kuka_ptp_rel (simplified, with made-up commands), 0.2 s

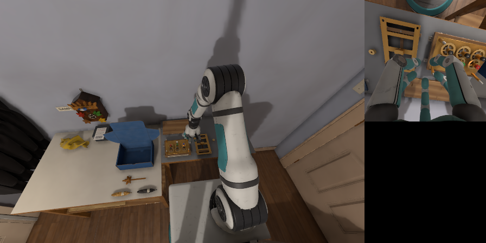R joints -6 42 114 1 23 -42, 525 52 985, 0 1 -100, 68 73 1, 42, tips 0 -29 147, 28 -9 147, 17 24 147, -17 23 146, -27 -9 146. Torso joints 889. Base. Camera 18 179 1829, 62 -7 -78, -11 -99 0

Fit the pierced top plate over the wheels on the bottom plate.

PTP_REL {A1 3.95, A2 1.10, A3 0.24, A4 0.14, A5 -1.40, A6 14.14}
